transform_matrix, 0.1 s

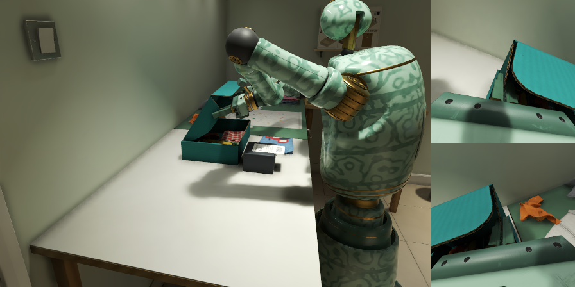R 594 -142 973, 94 9 -33, 6 -100 -8, 2. L 534 158 972, 88 27 -38, 33 -94 9, 2. Base. Camera 91 1106 1266, 40 -84 -37, -91 -42 0
right matrix: 0.339 0.065 0.939 0.594 -0.050 -0.995 0.086 -0.142 0.940 -0.076 -0.334 0.973; gripper: 0.002
left matrix: 0.336 0.327 0.883 0.534 0.200 -0.941 0.273 0.158 0.921 0.085 -0.381 0.972; gripper: 0.002
base: 0.000 0.000 0.000

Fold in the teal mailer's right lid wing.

right matrix: 0.325 0.064 0.943 0.590 -0.042 -0.996 0.082 -0.142 0.945 -0.066 -0.321 0.966; gripper: 0.000
left matrix: 0.318 0.317 0.894 0.529 0.184 -0.945 0.270 0.155 0.930 0.079 -0.359 0.966; gripper: 0.000
